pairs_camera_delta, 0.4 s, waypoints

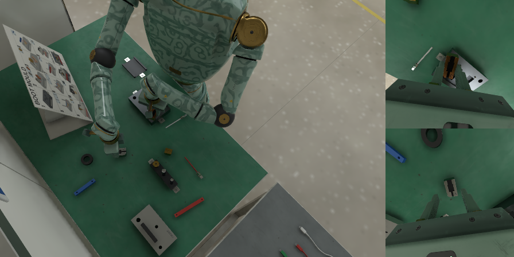R -314 80 1124, -9 41 91, -13 -91 40, 54. L -168 -73 1202, -9 41 91, -93 -35 7, 26. Base. Camera 1162, 10 -42 -90

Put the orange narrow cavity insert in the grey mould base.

R: position x=+0 y=+1 z=+0 rotation rx=-0.3 ry=+0.0 rz=+0.3 | L: position x=-42 y=-75 z=+31 rotation rx=-2.1 ry=+9.6 rz=+21.9 grip=-11 | base forward=+0 left=-1 turn_left=+0.0
